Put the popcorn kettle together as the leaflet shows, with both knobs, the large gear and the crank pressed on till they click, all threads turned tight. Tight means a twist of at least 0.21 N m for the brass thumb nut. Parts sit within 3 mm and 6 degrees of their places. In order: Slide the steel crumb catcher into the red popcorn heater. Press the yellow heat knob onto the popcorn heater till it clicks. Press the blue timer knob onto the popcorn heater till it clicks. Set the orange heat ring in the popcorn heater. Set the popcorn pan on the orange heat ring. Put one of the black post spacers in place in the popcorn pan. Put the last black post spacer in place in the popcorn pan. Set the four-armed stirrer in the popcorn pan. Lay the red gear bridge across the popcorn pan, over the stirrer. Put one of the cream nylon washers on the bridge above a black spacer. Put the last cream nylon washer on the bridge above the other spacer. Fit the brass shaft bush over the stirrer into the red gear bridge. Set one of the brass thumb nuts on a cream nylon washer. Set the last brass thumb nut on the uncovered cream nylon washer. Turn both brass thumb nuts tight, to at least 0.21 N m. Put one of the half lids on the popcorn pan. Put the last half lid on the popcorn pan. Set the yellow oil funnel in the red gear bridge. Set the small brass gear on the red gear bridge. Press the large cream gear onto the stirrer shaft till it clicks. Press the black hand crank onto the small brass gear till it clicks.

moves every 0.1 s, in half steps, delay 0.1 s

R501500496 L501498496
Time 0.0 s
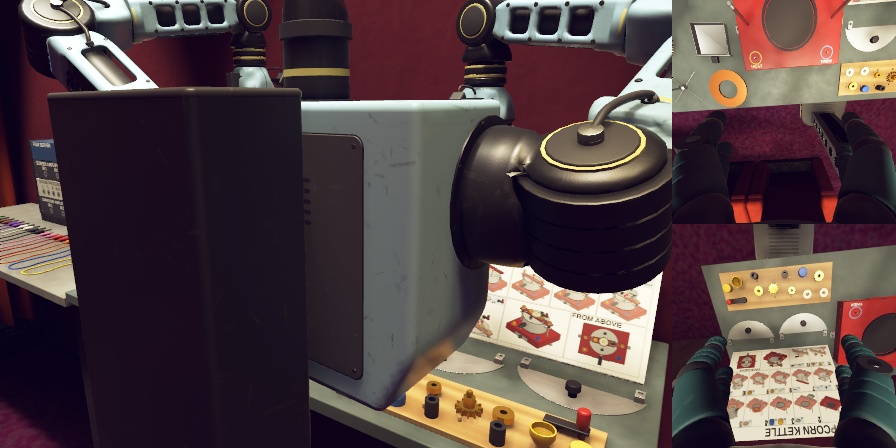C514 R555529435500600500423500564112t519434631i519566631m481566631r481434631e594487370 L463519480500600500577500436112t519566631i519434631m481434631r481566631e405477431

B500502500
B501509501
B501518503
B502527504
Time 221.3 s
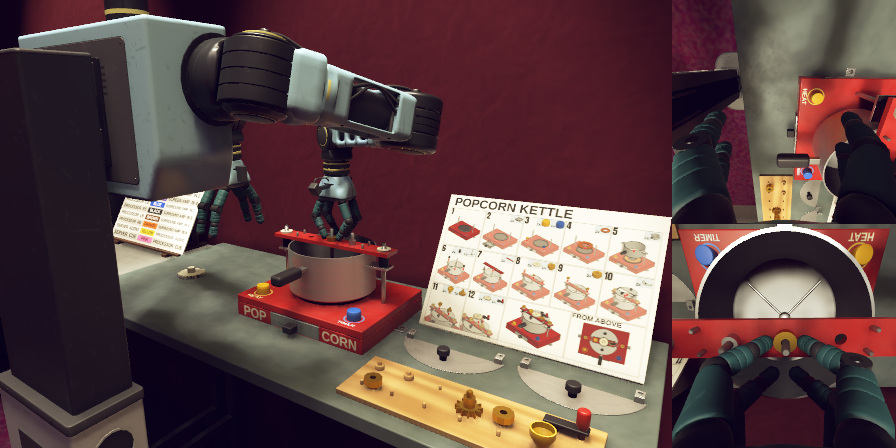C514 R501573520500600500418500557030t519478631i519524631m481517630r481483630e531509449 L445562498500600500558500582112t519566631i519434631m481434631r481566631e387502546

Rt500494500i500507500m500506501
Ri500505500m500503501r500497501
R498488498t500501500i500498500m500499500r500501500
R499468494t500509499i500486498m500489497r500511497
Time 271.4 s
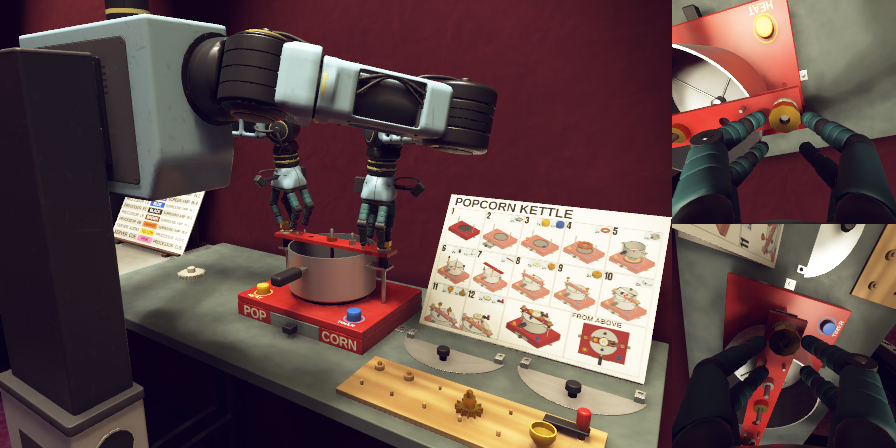C514 R521570498493600503468501405030t518477631i519523631m481523631r481477631e543506422 L474570538506600506434500575030t519523631i519477631m481478631r481523631e394507544

Rt500505500i500499500m500496500r500505500 Lt499500500i500505500m500504500r500496500
R498500500500502500500t500503499i500495499m500496499r500504499 L498500498500502500500t500501500i500501500r500496500
R500500502500520500500t500507497i500488496m500490496r500510496 L501500496500520500500t500495499i500507498m500507498r500495499
R501500504500544500500t500511495i500480492m500484493r500516493 L501500492500544500500t500489497i500514495m500513495r500489496
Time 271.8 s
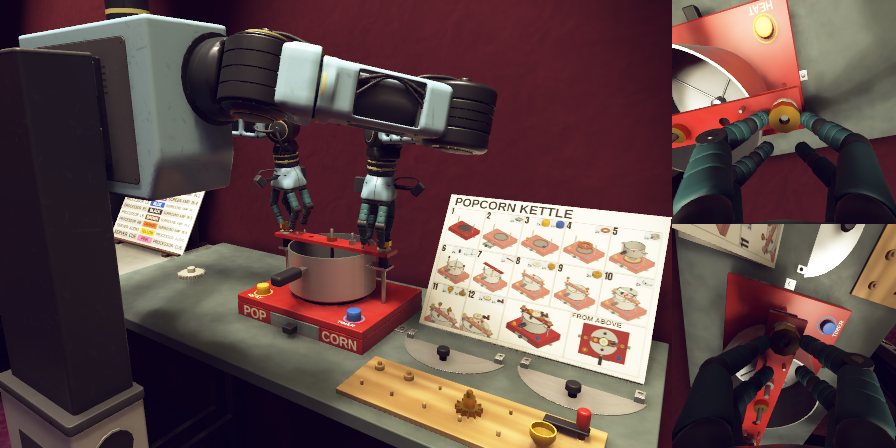C514 R521570498493600503468501405026t518480631i519522631m481519630r481482630e543506422 L474570538506600506435500576029t519523631i519478631m481482631r481519631e394507544

R505500509500582500500t500512496m500485494 L502500488500582500500t500491497i500510496m500509496r500493497
R508498512500616500500t500513496i500479493m500489496r500511496 L503500482500614500500t500491498i500511497m500506498r500494498
R514498512498638498500m500495499r500505499e499502506 L502498478500638500500t500490497i500513496m500504499r500496499
R516498511498648498500e499500508 L500498476500648500500t500489497i500516495m500505499r500495499
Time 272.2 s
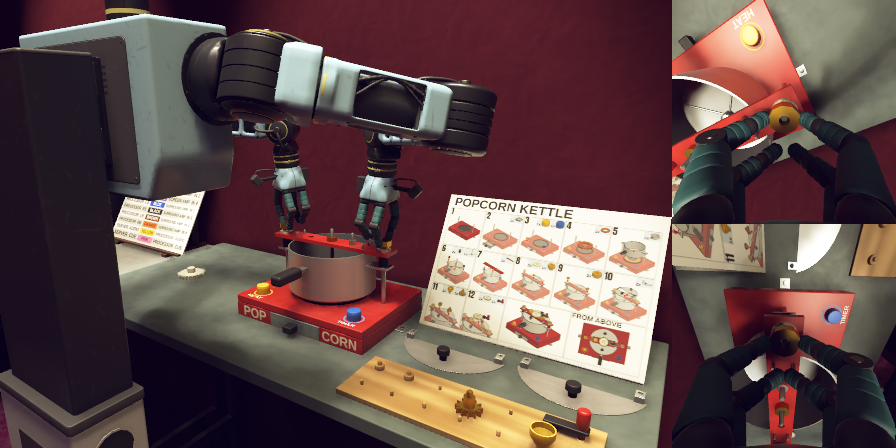C514 R522570500494600506431500427024t518481630i519521631m481506626r481494626e543507422 L474571537508600503472500596026t519521631i519479631m481492627r481511628e394506544

R519498507500652498500 L494498475500654500500t500488496i500518494m500506498r500494498
R520498503500654498500t501512496i500481493m500497499r500503499 L490498476500654500500t500487495i500519493m500506497r500494497
R521498497500656498500t501511497i500482494m500498499r500502499 L485498479500654500500i500519493
R519500493500656498500t500510497i500484495m500499500r500501500 L483498481500654500500t500487496i500518494m500504498r500496498
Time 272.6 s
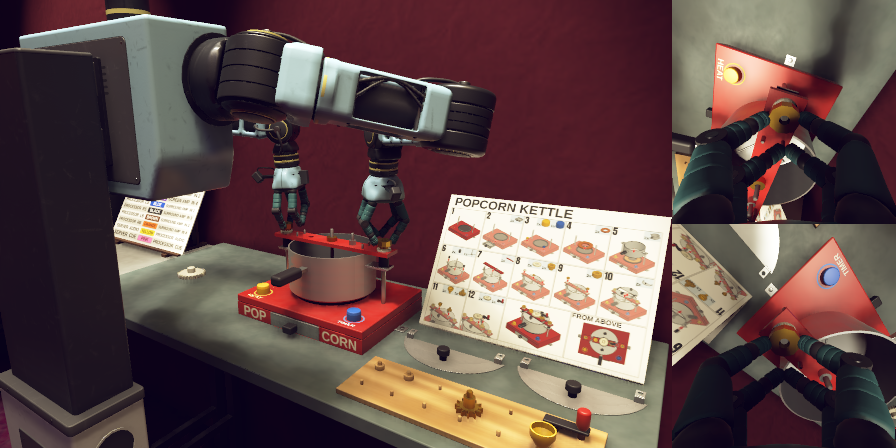C514 R525570501501600507400501499024t518481631i519521631m481507627r481494627e542508423 L474571533507600496549500587025t519521631i519480631m481495627r481508627e395505544

R518498489500654498500m500499500r500500499 L478498484500654500500
R515498484500654498500t500509497i500486495m500501500r500499500e497506504 L478498488500656500500t500487496i500519493m500505498r500495498
R511498482500654498500t500508497m500501500r500499500e497506504 L475498494498656500500
R508498479500656498500t500508498i500487496m500502501r500499501e497506504 L476498498498656500500
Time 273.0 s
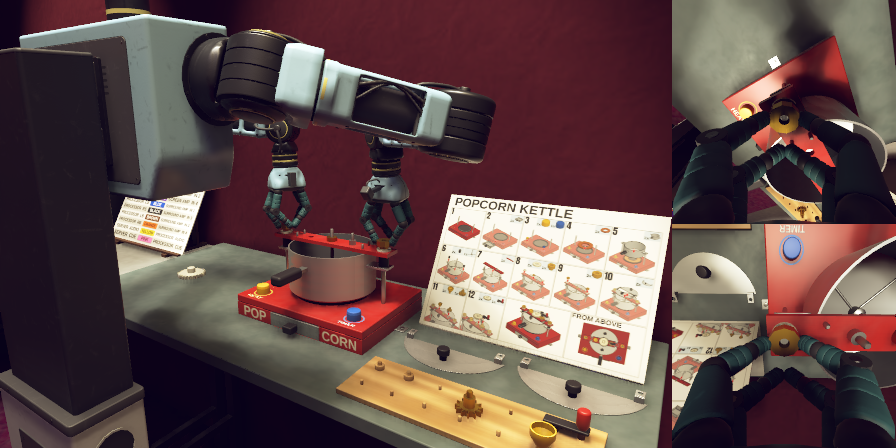C514 R529570499507600504438501579024t518480631i519521631m481508627r481492627e542509423 L471571531501600492599500513025t519520631i519479631m481495627r481508627e395504544

R504498478500656498500t500509497m500501500e497510504 L475498504500654500500t500488496m500504498r500496498
R500498476500654500500t500511497i500485495m500498499r500502499e498510502 L477498506500654500500
R496500477500654500500r500502499 L480498511500654500500i500518494m500502499r500497499
R491498478500654500500t501510497 L483498515500654500500t500489497
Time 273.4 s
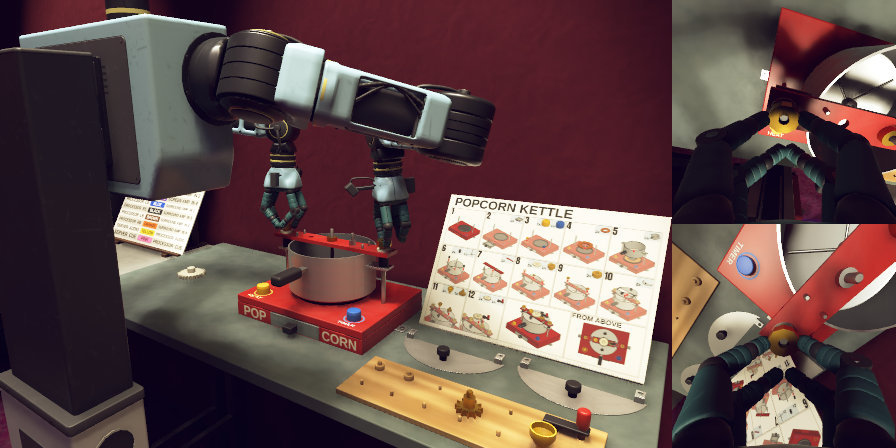C514 R530570496508600498505501600024t518480631i519520631m481508627r481492627e542511422 L468571531495600493584500445025t519521631i519479631m481495627r481508627e395503544

R487498480500656498500m500499500 L487500518500656500500e510484500
R483498483498656498500i500487496m500500501r500500501 L490498521500656500500i500518494r500497499
R478498486498656498500 L494498521500656500500t500490497i500517494m500502499r500498499
R477500490500654500500 L501500520500656500500t500491497i500516494m500501499r500499499
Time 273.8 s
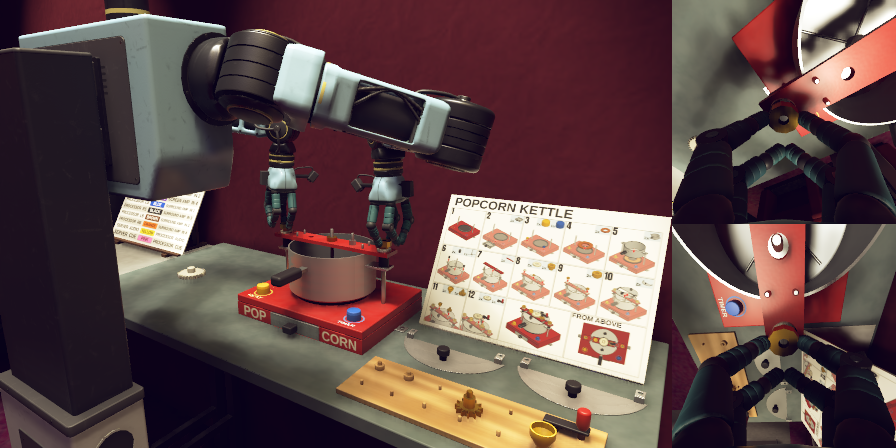C514 R528570493504600493577501564024t519480631i519520631m481508627r481492627e541513422 L466571534492600499517500401025t519520631i519479631m481495627r481508627e396500544

R475500494500654498500t500509497i500488496m500501500r500499500 L505500521500654500500i500515495m500499500r500500499
R474500500500654498500t500508498i500489497m500502500r500498500e496514499 L509500518500654500500r500501500
R475500504500656498500t500507498i500490497m500503500r500497500 L513498516500654500500m500501500r500499500
R476498508500650500500m500503501 L516498513500652500500t500490497i500518494m500503499r500497500
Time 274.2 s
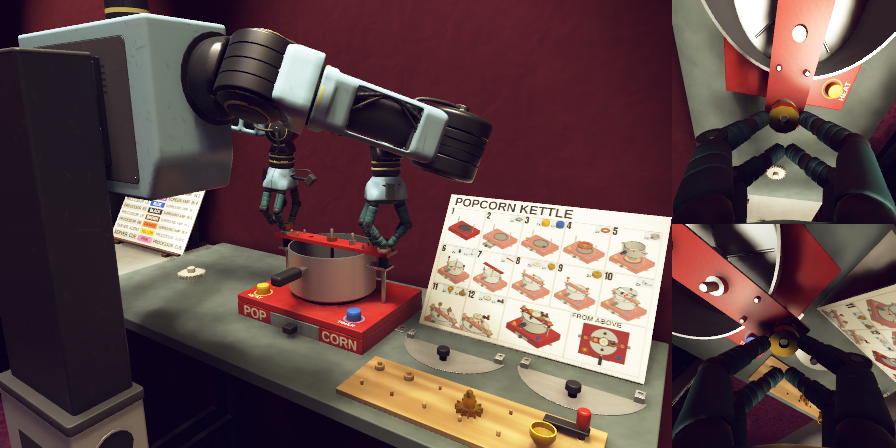C514 R525570492499600492599501488025t518480631i519521631m481509628r481491628e540516421 L466571538493600505440500420025t519520631i519479631m481494627r481509627e396499544

R482498509500630500500t500507498i500488496m500501500r500499500 L515498509500630500500t500489496i500519493m500504498r500496498
R487500508500602500500t500509497i500485495m500497499r500503499 L513498504500602500500
R491500505500566500500t500510497i500483494m500495498r500505498 L508498501500566500500t500490497i500517494m500502499r500498499
Rm500495498r500505498
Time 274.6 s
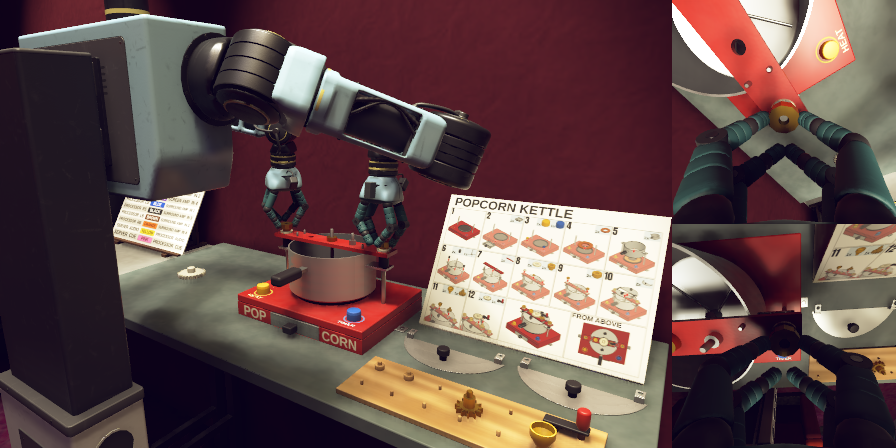C514 R522570493494600494570500429025t518480631i519521631m481509628r481491627e540518421 L469571540498600508403500475025t519520631i519479631m481495626r481508627e396498544

hold
R498498500i500484495m500499500r500501500 Lt500492498i500513496m500498501r500502501
Lt500495499i500508497m500494502r500506502
Rt500509497i500486495m500501500r500499500
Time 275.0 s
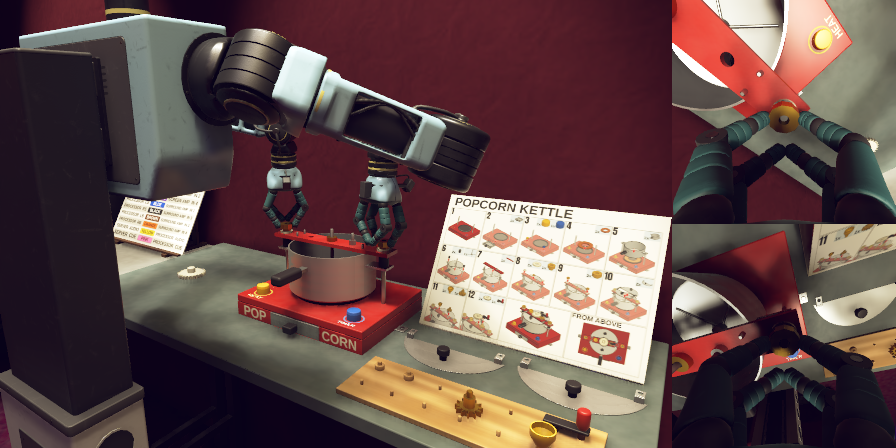C514 R522571494493600495563500422024t518480631i519521631m481507627r481493627e539518421 L469571540499600508401500485026t519521631i519479631m481493627r481510628e396498545

Rt500506498i500489497 Lt500496499i500506498m500497501r500503501
Rt500502499i500496499 Lt500498500i500502500m500502500r500498500
R498498498500496500500t500499500i500501500 L498500498500496500500t500501500i500499500m500503499r500497499
R501498496500480500500t500497500i500503500m500503500r500497500 L494500497500480500500t500503500i500497500m500500499r500500499
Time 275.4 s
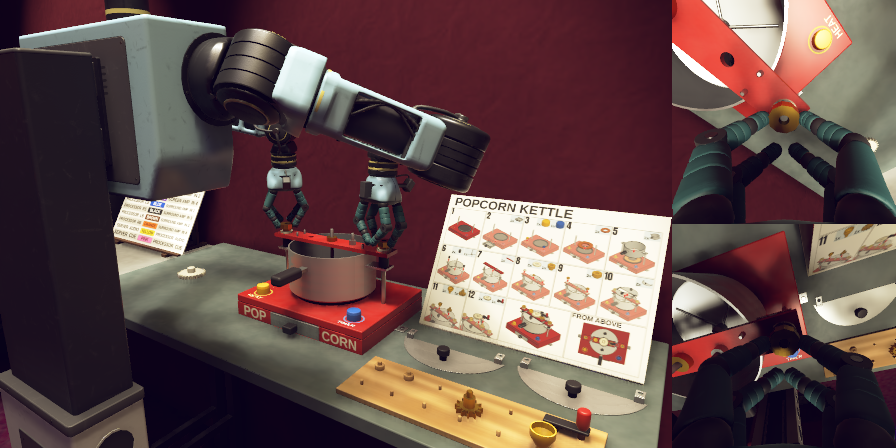C514 R522570494493600495563500423027t518479631i519522631m481508627r481492627e539518421 L469571540499600508401500485028t519522631i519478631m481492628r481511628e396498545

R503500494500456500500t500495500i500505500m500505501r500495501 L492500497500456500500t500505500i500495500m500496500r500504500
R510500491502418500500t500492500i500508500m500514503r500486503 L487500494500418500500t500507500i500493500m500486502r500512502
R514500490502386500500t500496500i500504500m500514503r500486503e506484503 L483498491500386500500t500503500i500497500m500485503r500513503
R518498491500362500500i500501500m500513503r500487503e507478505 L482498485500362500500m500487503
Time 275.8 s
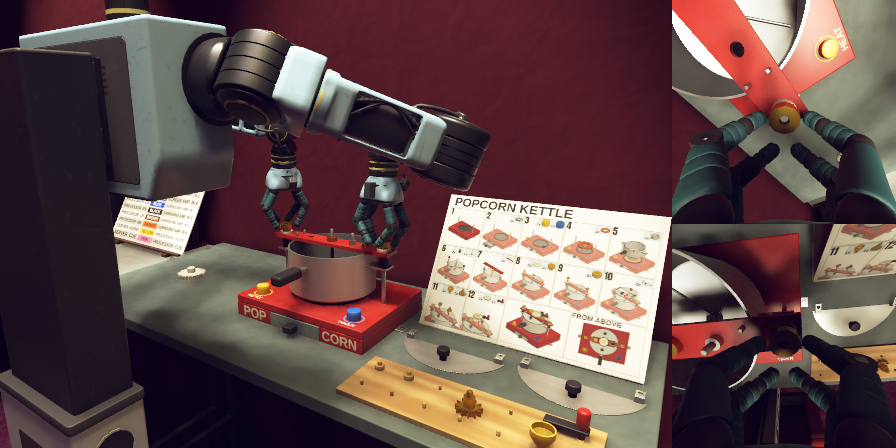C514 R523571493495600493585501448040t518472631i519528631m481518629r481482629e540517421 L468571539496600507412500453039t519528631i519472631m481482629r481520629e396499544

R519498493500352500500m500508502r500492502 L481498483500352500500m500491502r500507502
R519498497500348500500m500505501r500495501 L485500479500348500500r500504501e504506499
R520498501500346502500 L488500478500346500500
R519498507500346502500 L494500477500346500500
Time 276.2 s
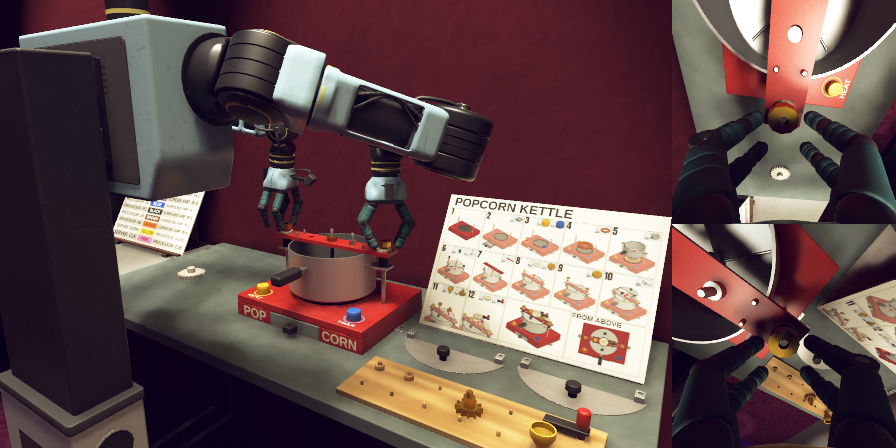C514 R526571492501600492597501524038t518473631i519527631m481526631r481474631e541514421 L466571536492600502472500404039t519527631i519473631m481474631r481526631e396500544

R518498511500344502500 L498498475500344500500r500501500
R514498514500344500500 L504498476500344500500
R510498516500344500500e503484507 L508498479500346500500
R505500519500346500500e503484507 L511500482500346500500
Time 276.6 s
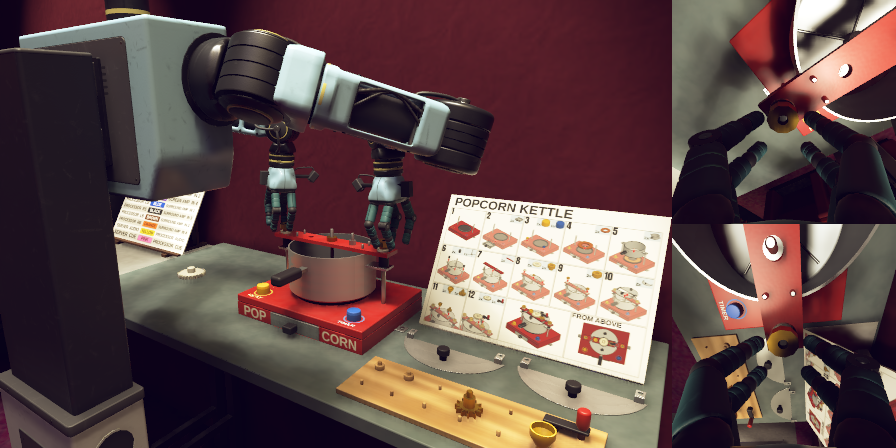C514 R529570495507600496539501592038t518473631i519527631m481527631r481473631e541512422 L467571532493600495559500420039t519527631i519473631m481474631r481527631e395502544

R503500521500346500500e503484507 L515500484500346500500
R498498522500346500500e503486507 L518500489500346500500
R492498521500346500500e503486505 L520500491500346500500
R489498518500346502500 L519500495500346500500
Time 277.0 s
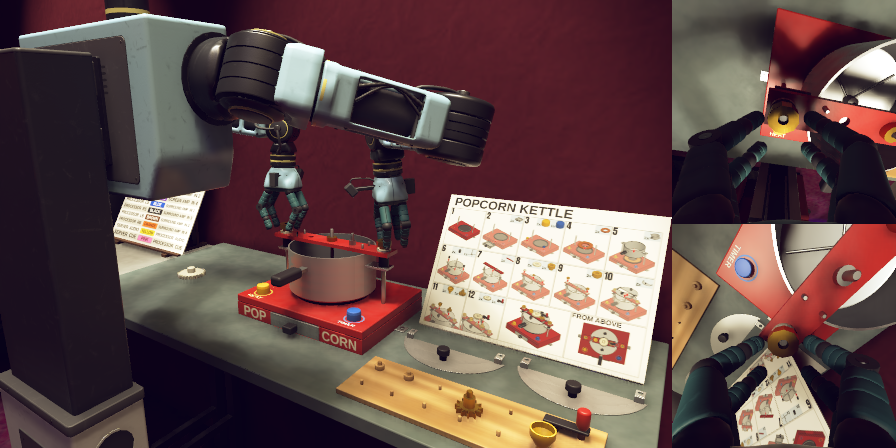C514 R529571499508600502460502592038t518473631i519527631m481527631r481473631e542510423 L470571531499600492599500488039t519527631i519473631m481473631r481527631e395503544

R485498518500346502500 L520498499500344500500
R482498513502344502500 L519498505500344500500
R478498511502344500500 L516498511500344500500
R475500506502344500500 L514498514500346500500
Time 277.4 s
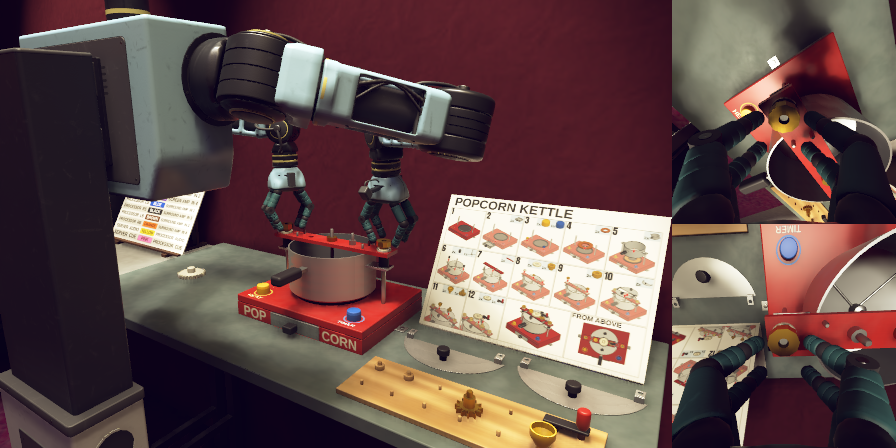C514 R527571501504600506409501542038t518473631i519527631m481527631r481473631e542509423 L473571532504600493582500557039t519527631i519473631m481473631r481527631e395505544

R475498502500346500500 L512498516500346500500
R476498496500346500500e502490502 L507498519500346498500
R477498492500346502500e502490502 L503500521500346498500
R478498486500346502500e502490500 L498500522500346498500
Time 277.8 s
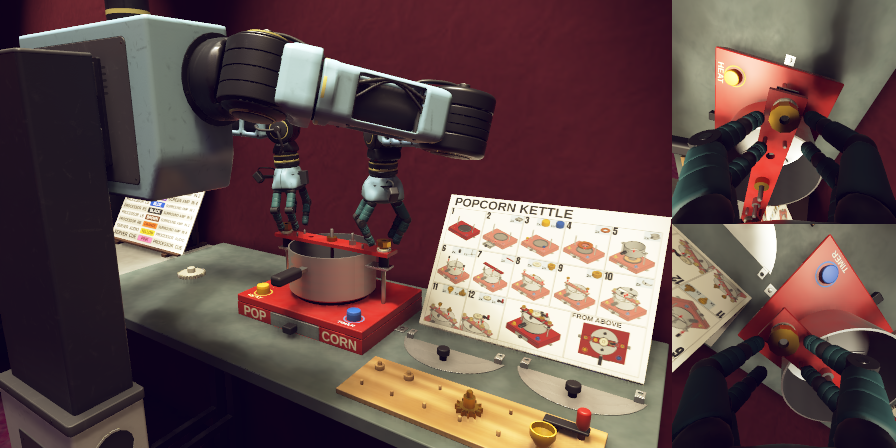C514 R524570501498600507407501463038t518473631i519527631m481527631r481473631e542507423 L475571535508600499515500599039t519527631i519473631m481473631r481527631e394506544

R480498485502350502500e502492502 L495500519500350500500
R485498483502370502500e502492502 L493498517500370500500e504500499
R490500486502398500500 L492498513500398500500
R493500491500436500500 L493498507500434500500
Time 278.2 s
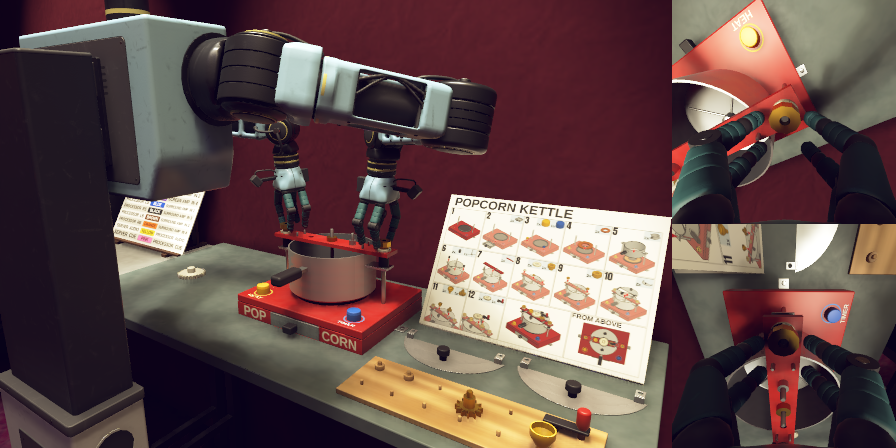C514 R521570499493600504455500411038t518473631i519527631m481527631r481473631e543506422 L474571538507600504446500584039t519527631i519473631m481473631r481527631e394507544

R495500495500466500500
R496498497
hold
hold
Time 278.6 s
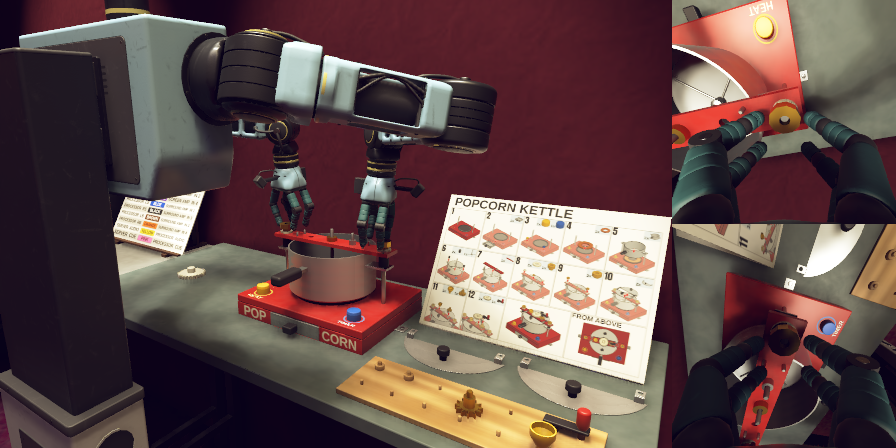C514 R521570498492600503469500405038t518473631i519527631m481527631r481473631e543506422 L474571538506600505434500575039t519527631i519473631m481473631r481527631e394507544

hold
Rt501505500i500495500m500496500r500504500 Lt500494500i500505500m500505500r500495500
hold
Rt500505500i500495500m500496500r500504500 Lt500494500i500505500m500505500r500495500
Rt500505500i500495500m500496500r500504500 Lt500499500i500505500m500505500r500495500
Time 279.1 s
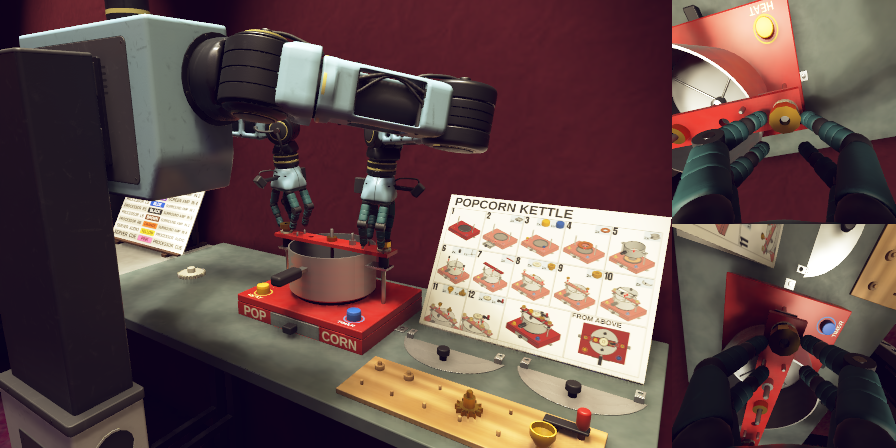C514 R521570498492600503469500405030t519478631i519524631m481523631r481477631e543506422 L473571538506600505434500575029t519523632i519477631m481478631r481522631e394507544

Rt500505500i500499500m500496500r500504500 Lt500498500i500501500m500501500r500499500
R498500498500502500500t500499500m500496500r500504500 L500500498500502500500t500490497i500513496m500512496r500488496
R500500502500520500500t500504499i500492498m500495499r500505499 L501500496502520500500t500482493i500524490m500522490r500477490
R501500504500544500500t500512495i500479492m500484494r500516494 L503500492500544500500t500477490i500532484m500529485r500471485
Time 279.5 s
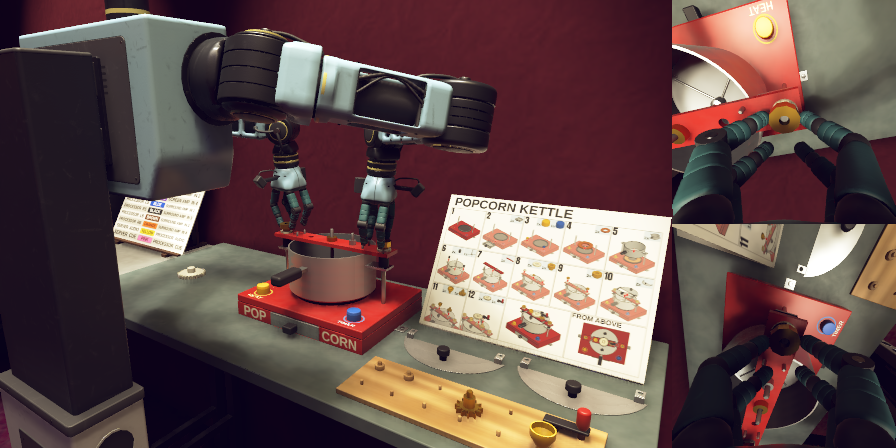C514 R521571498493600503465500406028t519479631i519523631m481518630r481482630e543506422 L474571538506600505437500578025t519521631i519479631m481493626r481507626e394507544

R505500509500582498500t500520492i500469486m500474488r500525488 L504498487500582500500i500530485m500520489r500479489
R510498512500614498500t500522491i500467484m500475487r500525487 L505498481500614500500t499479492i500530487m500513494r500487494
R514498512500638498500m500484492r500516492 L502498476500638500500t499481493i500528488m500511495r500489495
R517498509500648498500t500520492i500469486m500488494r500512494e499502504 L500498476500648500500i500527488m500510495
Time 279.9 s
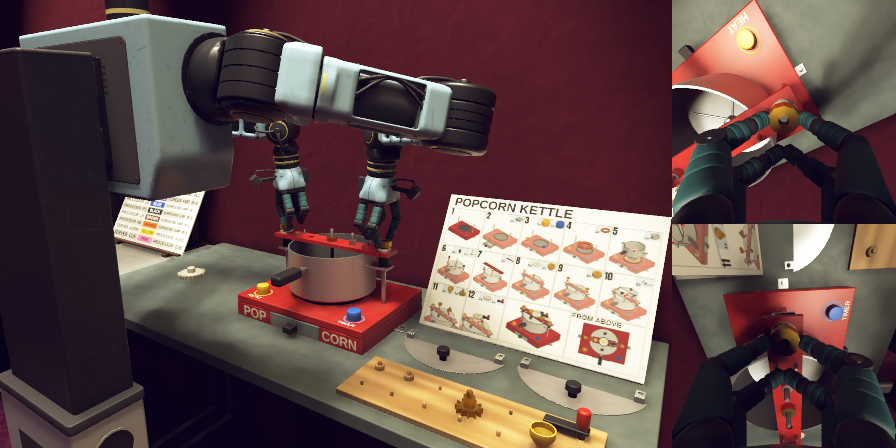C514 R522571500495600506425500433025t518481630i519521631m481505626r481494625e543507422 L475571536508600502481500598024t519520631i519480631m481494626r481506626e395506544

R519498505500654498500t500518494i500471488m500490496r500510496 L496498475500652500500t500482493i500526489m500509495r500491495
R520498501500654498500t500517494i500473489m500492496r500508496 L492498476500654500500t500483494i500524490m500508496r500492496
R521498497500654498500t500516495i500475490m500493497r500507497 L486498477500654500500t500484495i500523491m500507497r500493497
R519498493500654500500t500514495i500477492m500495498r500505498 L483498481500656500500
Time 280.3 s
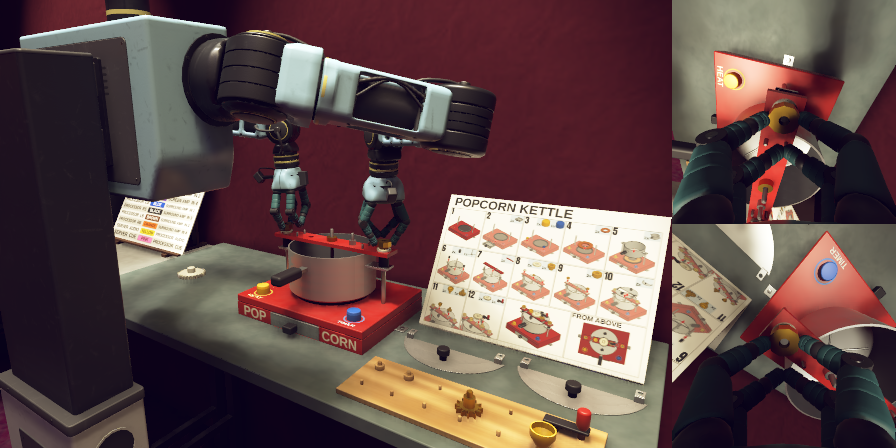C514 R526571501502600507400501508025t518480631i519521631m481506626r481494626e542508423 L474571533506600495558500582025t519520631i519479631m481494626r481506626e395505544

R518498489500656500500t500513496i500479493m500497499r500503499 L478498484500656500500t500485495i500522491m500506497r500494497
R515498484500656498500t500512496i500481493m500498499r500502499 L478498488500656500500i500521492m500506498
R511498482500656498500i500482494m500499499r500501499e497506504 L475498492498654500500t500486495i500520492m500504498r500495498e504486501
R508498479500654498500t500511497i500484495m500501500r500499500 L474498498498654500500t499486496i500519493r500496499
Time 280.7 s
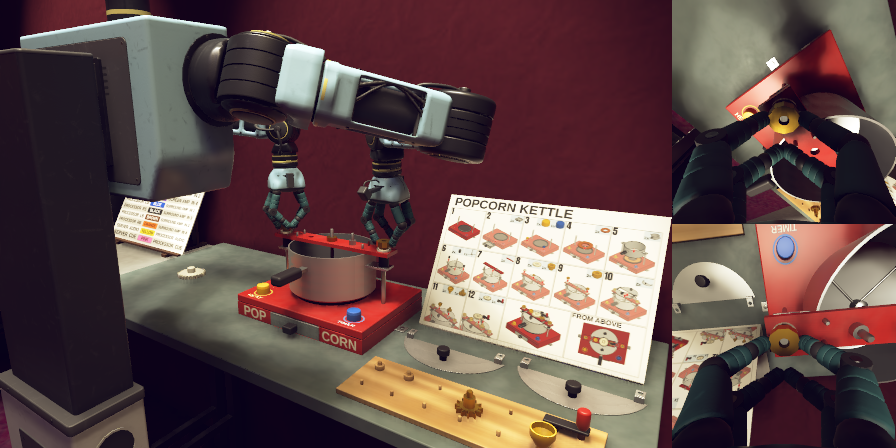C514 R529571499506600504438501579025t518480631i519521631m481506627r481493627e542510422 L471571531501600492599500513025t519520631i519479631m481494626r481506626e395504544

R504498478500654498500t500510497 L475498502500654500500t499487496m500503498r500497498
R500498476500654498500i500485495 L477498506500654500500i500518494m500503499r500497499
R494498477498654498500 L478498511500656500500t500488496i500518494m500502499r500498499
R489498478500656500500i500484495e496514501 L481498515500656500500t500489496i500517494r500499499
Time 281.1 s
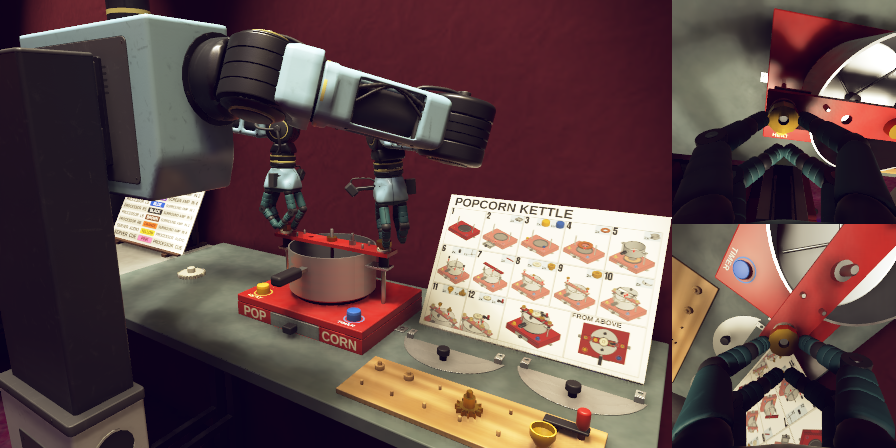C514 R530571496508600498515501599026t518479631i519521631m481507627r481492627e542511422 L467571532495600494578500437025t519520631i519479631m481493627r481507627e395502544

R485498479500656500500t501511497e496514501 L485498518500656500500t500490497m500501500
R483498483500656500500e498508502 L490498521500654500500i500516495r500499500
R480498487498654498500e496512501 L494498521500654500500
R477498490498654498500e496514501 L498498522500654500500
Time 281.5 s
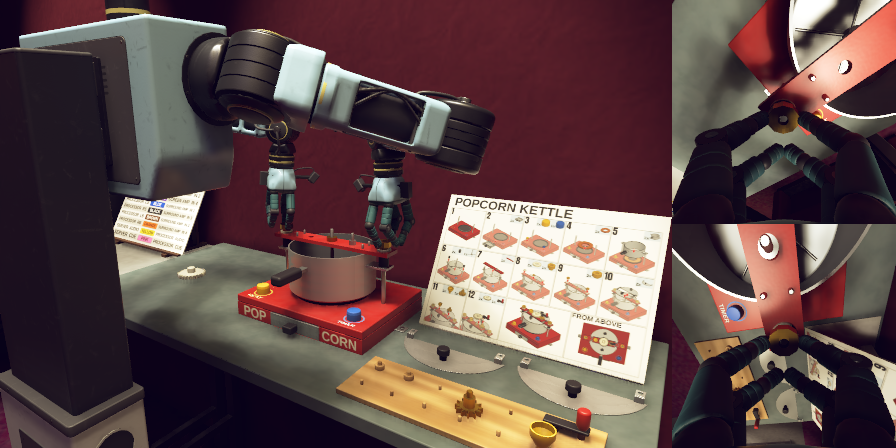C514 R528571493504600493582501557026t519479631i519521631m481507627r481492627e541513422 L466571535492600500507500400025t519520631i519478631m481493627r481507627e395501544

R474498496500654498500 L505498521500656500500
R474498500500654500500i499485495 L509498520500656500500t500491498i500516495m500500499r500500499
R475498504500656500500 L513498516500656502500i500515495m500499500r500501500
R476498508500652500500 L514498514500650502500t500492498i500513496
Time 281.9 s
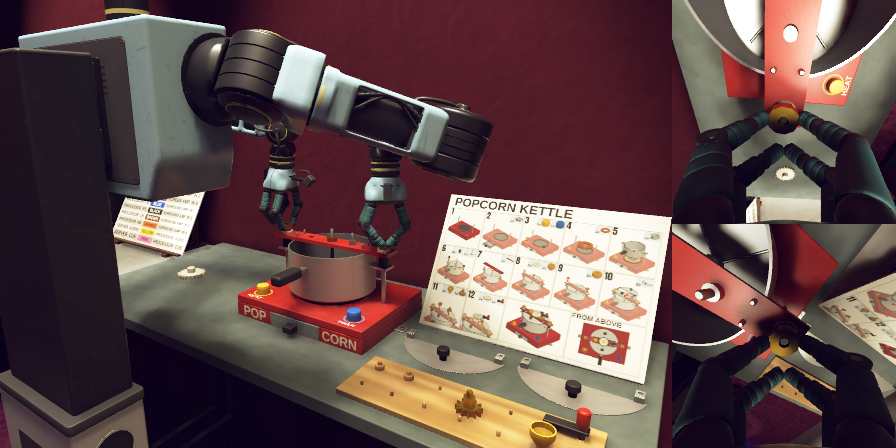C514 R524571492497600492598501479026t518479631i519522631m481507627r481492627e540516421 L467571538494600506432500427024t519520631i519479631m481492627r481508627e396499544

R480498509500630498500t500510497i499486496m500501501r500499501 L512500510500630500500m500498501r500502501
R486500510500602498500e496508501 L511500508500602500500t499493498i500511496m500497501r500503501
R492498509500566498500 L508500503500566500500t499494498i500510497r500503501
R497500506500536500500t501509497i499487496m500501500r500499500 Lm500497501r500503501
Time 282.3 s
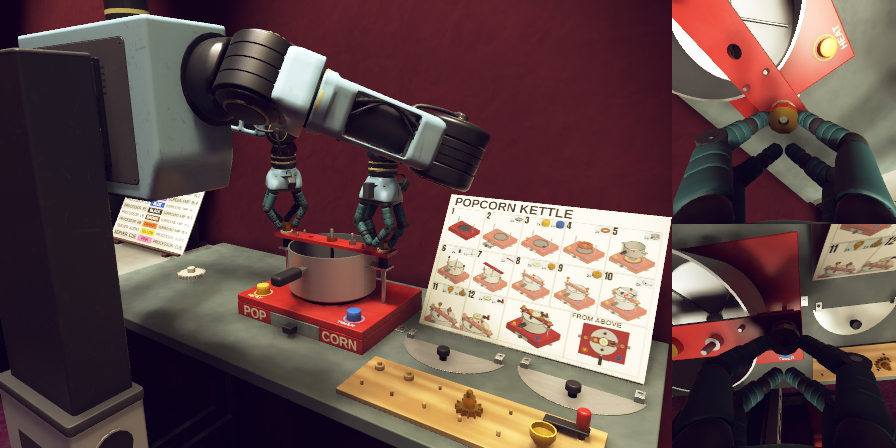C514 R522571494494600495567500425025t518480631i519521631m481508628r481491628e540518421 L469571540498600508402500481025t519520631i519479631m481490628r481510628e396498544

Rt501506498i499490497m500504501r500496501 L500498500m500499501r500501500
Rt500505499i499492498m500505502r500495502 Lt499491497i500514495m500503499r500497499
Ri499491497m500504501r500496501 Lt499489497i500517494m500506498r500494498
Rt500508497i499487496m500499499r500501499 Lr500494498
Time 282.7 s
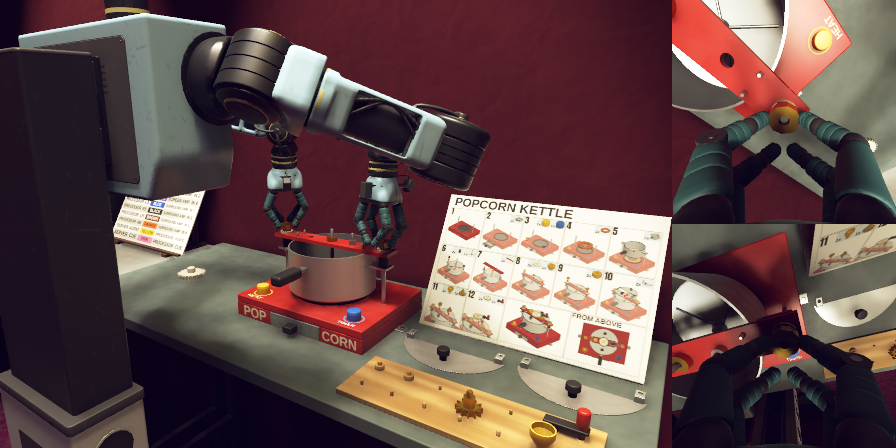C514 R522571494493600495564501423025t518480631i519521631m481512629r481487629e540518421 L469571540498600508401500484025t519520631i519479631m481491627r481509628e396498544

Rt501509497i499486496m500496498r500504498
Ri499486495 Lt500490497i500515495m500501500r500499500
R496500497t500511496i499483494m500494498r500506498 Lt500491497i500514495m500499500r500501500
Ri499482494m500495498 Lt500492498i500512496m500498501r500502501
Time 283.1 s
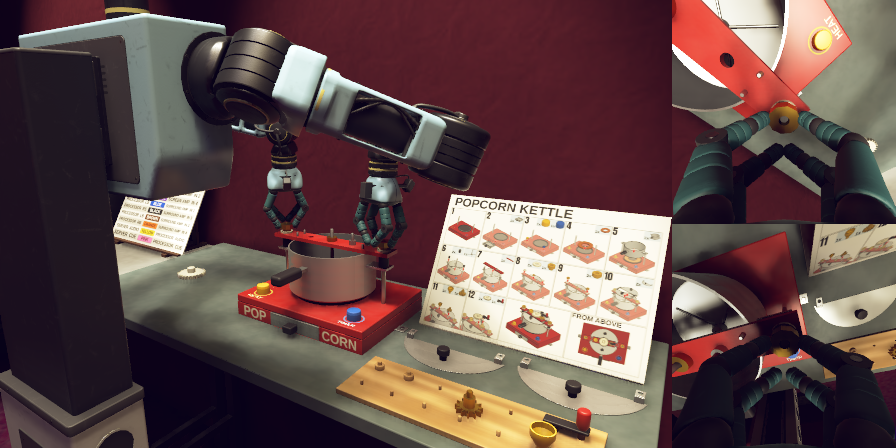C514 R522571494493600495564501423024t519481631i519521631m481508627r481491627e540518421 L469571540498600508401500484025t519520631i519479631m481493627r481507627e396498544

Ri499483494m500497499 Lt499493498i500511497m500497501r500503501
Rt500510497i499484495m500499500r500501500 Lm500497501r500503501
Rt501509497i499485495m500501500r500499500
Ri499485495
Ri499486495m500501500r500499500
Ri499486495 Lt500492497i500513495m500502499r500498499
Rt500504499i499493498 Lt500496499i500507498m500501500r500499500
Rt499500500i500500501 Lt500500501i500499500m500500501r500500501
R499500496500492500500t500498500i500502500m500502500r500498500 L496498497500492500500t500502500i500497500m500497500r500503500
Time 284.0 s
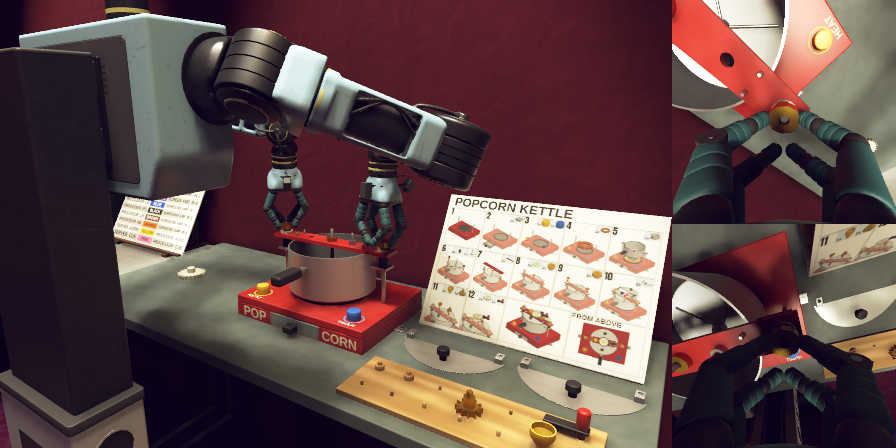C514 R522571494493600495564501423027t518480631i519522632m481508627r481492627e540518421 L469571540498600508401500484027t519522632i519478631m481490628r481510628e396498544

R501500496500478500500t500496500i500504500m500504501r500496501 L494500497500478500500t500504500i500496500m500495500r500505500
R503500492500452500500t500493500i500507499m500512502r500488502 L490500496500452500500t499507499i500493500m500488501r500512501
R508498491500424500500t500493500m500514503r500486503 L487500494500424500500t499505500i500495500m500487502r500513502
R512498490500404500500t500497500i500502500m500513503r500487503 L485498491500402498500i500498500m500489502r500511502
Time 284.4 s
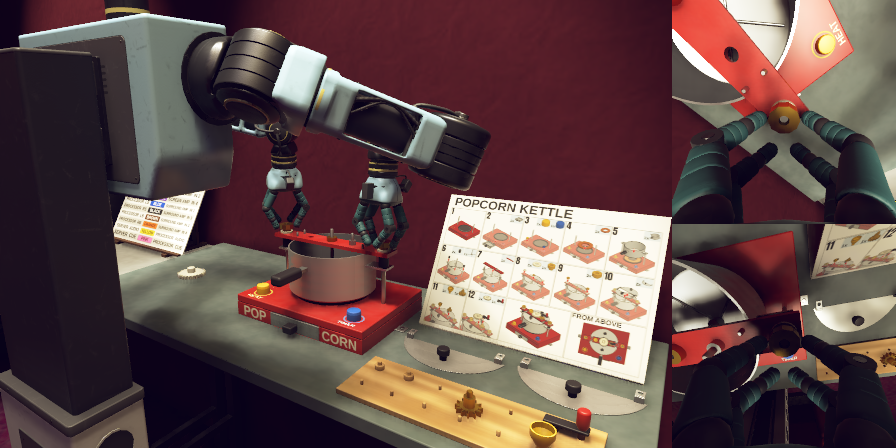C514 R522571493494600494578501437038t519473631i519528631m481517629r481483629e540517421 L469571540497600508406499465038t519527631i519473631m481481629r481519629e396499544

R513498492500390500500m500509502r500491502 L484498489500390498500m500493502r500507502
R513498494500396500500m500506501 L486500489500396500500t500499500m500496501r500504501
R511498496500412500500r500497501 L488500490500412500500m500497501r500503501
R507498497500438500500 L491500492500438500500
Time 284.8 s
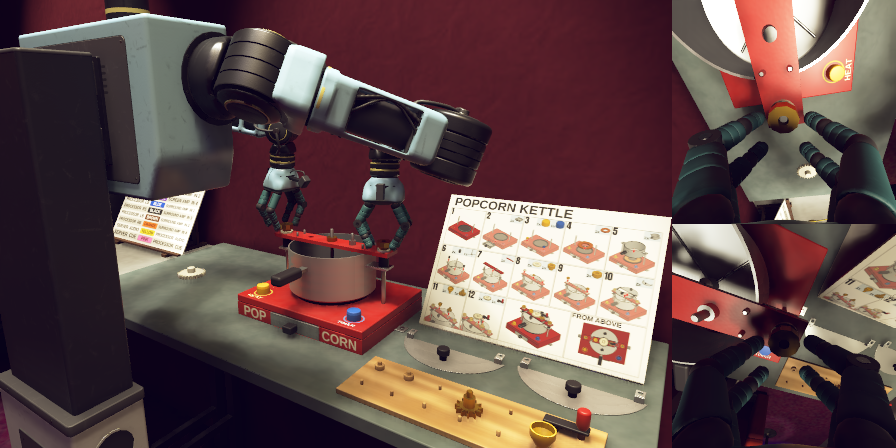C514 R525571492498600492599501486038t519473631i519527631m481526631r481475631e540516421 L467571538493600505438500422038t518527631i519473631m481474631r481526631e396500544

R504498499500464500500 L495498495500464500500
Rr500499500
hold
L498500498
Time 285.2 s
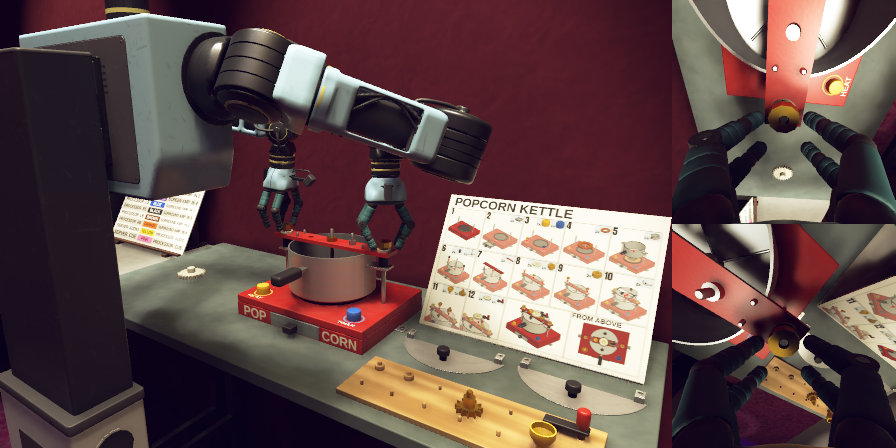C514 R525571492500600491600501502038t519473631i519527631m481526631r481473631e540516421 L466571538493600504451500413038t519527631i519473631m481473631r481527631e396500544

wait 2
Rt500505500i500495500m500496500r500505500 Lt500494500i500505500m500505500r500495500
hold
Rt500505500i500495500 Lt500494500i500505500m500505500r500495500
Rt500505500i500495500m500496500r500505500 Lt500495500i500505500m500505500r500495500
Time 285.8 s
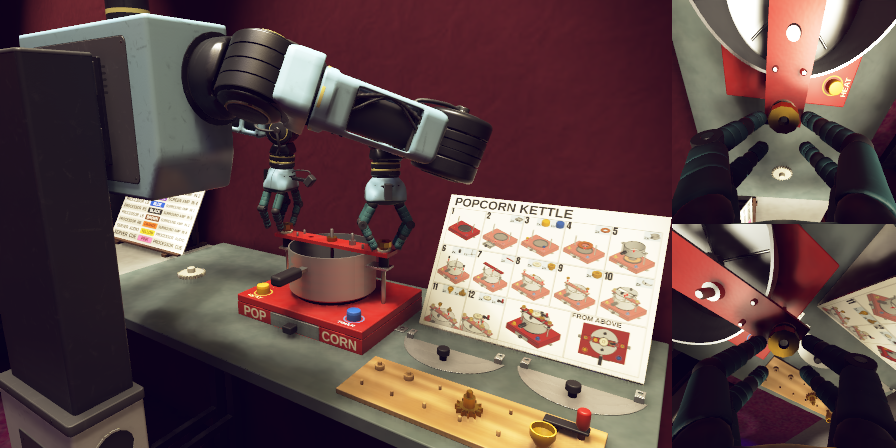C514 R525571492500600491600501502030t519477631i519524631m481523631r481477631e540516421 L466571537493600504451500413029t519522631i519476631m481477631r481523631e396500544

Rt500505500i500495500m500496500r500505500 Lt500498500i500501500m500501500r500499500
Rt500499500i500499500 L498498500502502500500t500491497i500513496m500512496r500488496
R496500497500516500500t500504499i500493498m500496499r500505499 L500498502502516500500t500484493i500524490m500522490r500478490
R492500499500534500500t500512496i500481493m500485495r500516494e502496502 L501498504500536500500t500481492i500528488m500525488r500475488
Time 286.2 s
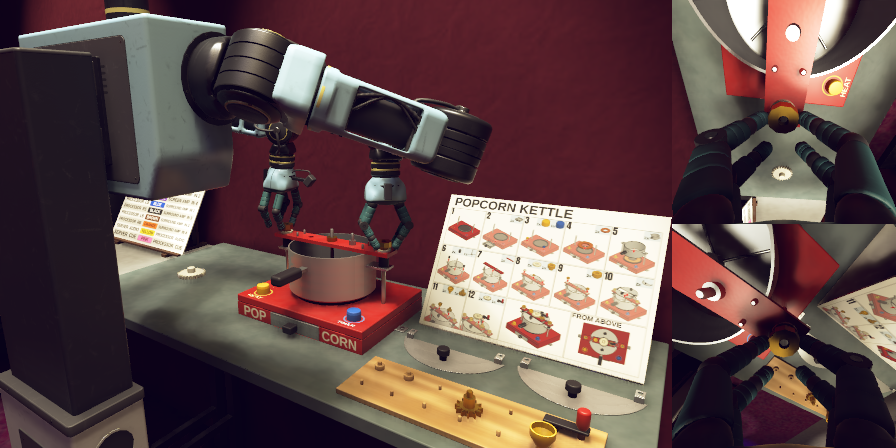C514 R525571492500600491600501502028t519478631i519522632m481520631r481482631e540516421 L466571537492600504451500413025t519520631i519479631m481484630r481516630e396500544

R488500500500566500500t500520492i500470486m500475488r500525487 L505498507500564500500t500484493i500525489m500515493r500485493e502490500
R484498501500590500500t500521491i500469485m500476488r500524487 L507498509500590500500t500486495i500522491m500505498r500494498
R483498505500610500500t500520492i500471487m500486493r500514493 L511498508500610500500t500487495i500520492m500503499r500497499
R483498507500616500500t501517494i500474489m500491496r500508496 L513498508500616500500t499488495i500518493m500502499r500498499
